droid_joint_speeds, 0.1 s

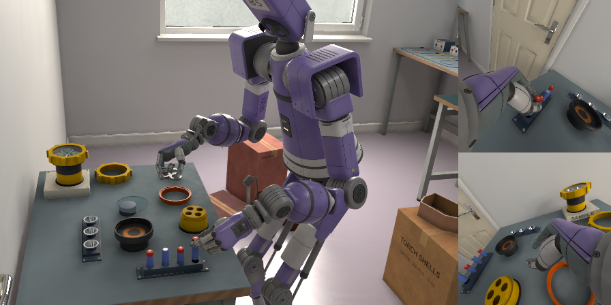R joints 8 18 -18 130 12 -48 68, 421 -43 109, 30 76 -57, 93 -37 0, 15, tips 15 25 124, 16 68 125, 6 43 74, -10 40 66. L joints 5 12 19 119 35 -45 48, 459 278 85, 56 -59 -58, -72 -69 0, 4, tips 15 -33 125, 16 -60 125, 6 -44 68, -10 -40 60. Torso joints 465. Base. Camera 880 1245 794, -42 -82 -40, -90 43 6

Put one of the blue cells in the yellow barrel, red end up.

[0.00, 0.00, 0.00, 0.00, 0.00, 0.00, 0.00, 0.84, 0.000, 0.000, 0.000, 0.000, 0.000, 0.000, 0.000, 0.000, 0.000, 0.000, 0.000, 0.000, 0.05, 0.14, -0.03, 0.35, 0.12, -0.44, 0.15, 1.00, 0.000, 0.000, 0.000, 0.000, 0.000, 0.000, 0.000, 0.000, 0.000, 0.000, 0.000, 0.000, 0.000, 0.000, 0.000, 0.00]
